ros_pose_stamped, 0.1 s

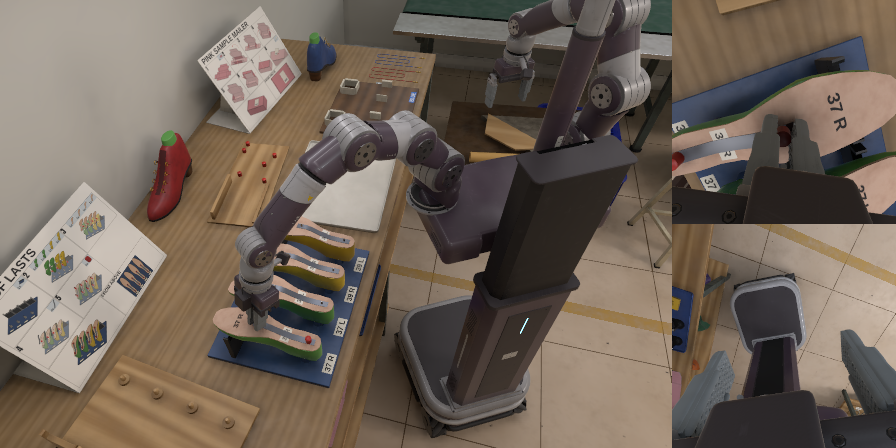R 321 -135 1111, 0 0 -100, 0 -100 0, 94. L -138 677 997, -11 17 -98, 86 51 -1, 13. Base. Camera -734 604 1946, 65 -13 -75, -25 -97 -4
right_pose: {position: {x: 0.3207, y: -0.1351, z: 1.1109}, orientation: {x: 1.000, y: 0.000, z: 0.000, w: 0.000}}
right_gripper: {position: 0.0940}
left_pose: {position: {x: -0.1383, y: 0.6774, z: 0.9966}, orientation: {x: -0.495, y: -0.863, z: -0.047, w: 0.092}}
left_gripper: {position: 0.0129}
base: {forward: 0.0000, left: 0.0000, turn_left: 0.000}

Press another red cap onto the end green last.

right_pose: {position: {x: 0.3208, y: -0.1353, z: 1.1106}, orientation: {x: 1.000, y: 0.000, z: -0.001, w: 0.001}}
left_pose: {position: {x: -0.1386, y: 0.6767, z: 0.9946}, orientation: {x: -0.495, y: -0.863, z: -0.044, w: 0.092}}
left_gripper: {position: 0.0000}
